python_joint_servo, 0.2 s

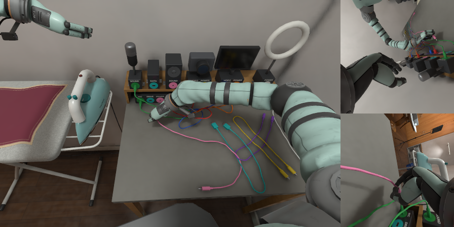R joints 59 52 -71 90 110 -40 -64, 514 -116 54, 39 9 -92, -18 98 2, 0, tips 15 31 90, 16 45 92, 6 38 53. L joints 84 32 -32 47 147 -100 -101, 637 46 380, 53 -66 -53, 78 63 0, 20, tips 13 -23 105, 18 -55 105, 4 -56 105. Torso joints 267. Base. Head -19 46. Camera 121 -27 607, 57 -22 -79, -32 -95 3
right.servo_j([1.037, 0.911, -1.246, 1.576, 1.912, -0.693, -1.124])
right.gripper.move(0.000)
right.move_thumb(0.015, 0.031, 0.090)
right.move_index(0.016, 0.045, 0.092)
right.move_middle(0.006, 0.038, 0.053)
left.servo_j([1.461, 0.556, -0.554, 0.812, 2.565, -1.750, -1.765])
left.gripper.move(0.020)
left.move_thumb(0.013, -0.023, 0.105)
left.move_index(0.018, -0.055, 0.105)
left.move_middle(0.004, -0.056, 0.105)
torso.move(0.267)
base.move(0.000, 0.000, 0.000)
head.move(-0.332, 0.811)

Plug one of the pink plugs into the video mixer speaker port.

right.servo_j([1.104, 0.916, -1.370, 1.592, 1.605, -0.519, -0.732])
right.move_thumb(0.015, 0.036, 0.088)
right.move_index(0.016, 0.040, 0.089)
right.move_middle(0.006, 0.038, 0.052)
left.servo_j([1.463, 0.556, -0.554, 0.811, 2.566, -1.750, -1.764])
left.move_index(0.018, -0.056, 0.106)
